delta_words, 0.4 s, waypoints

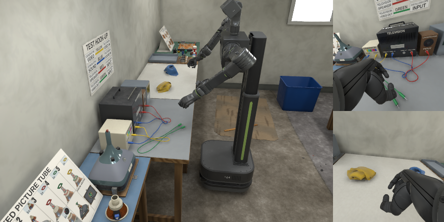R 208 750 2161, -29 88 -37, -79 0 61, 9, tips 15 24 91, 15 54 92, 6 37 62, -8 33 55, -18 32 51. L 104 747 1430, -17 89 43, 93 0 37, 8, tips 15 -25 91, 15 -54 92, 5 -36 62, -9 -34 55, -18 -32 50. Base. Camera 911, -1 48 88, 100 1 0

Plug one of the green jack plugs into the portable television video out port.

R up 1 near 1 tipaway 0 open 1i500500500m500500500r500500500l500500501 L down 1 near 2 tipaway 0t500500500i500500500m500500500r500500500l500500500 B500491500
